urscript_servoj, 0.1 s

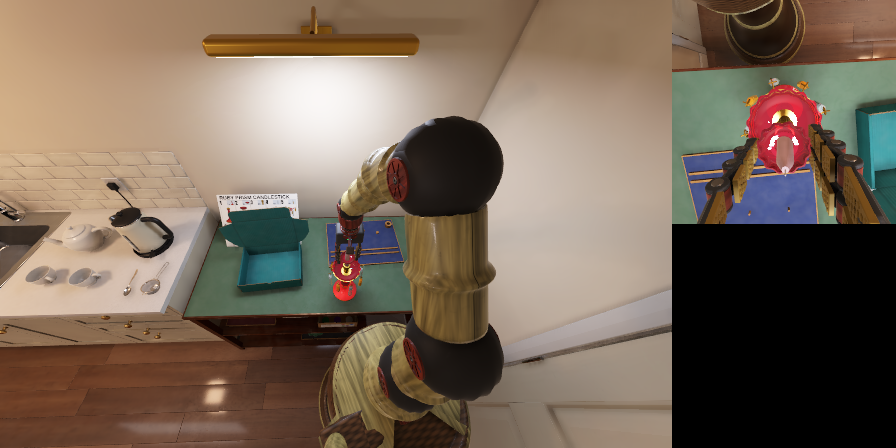R joints 7 2 26 119 0 33 14, 442 -50 327, -1 0 -100, 36 93 0, 55. Torso joints 416. Base. Camera 47 162 1082, 58 -24 -78, -38 -93 0
servoj([0.1253, 0.0410, 0.4471, 2.0725, 0.0018, 0.5846, 0.2463])
rq_move(149)
set_torso([0.416])
set_base([0.000, 0.000, 0.0000])

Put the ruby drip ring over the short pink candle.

servoj([0.1256, 0.0740, 0.4644, 2.0757, 0.0029, 0.5271, 0.2448])
rq_move(167)
set_torso([0.414])
set_base([0.000, 0.000, 0.0001])
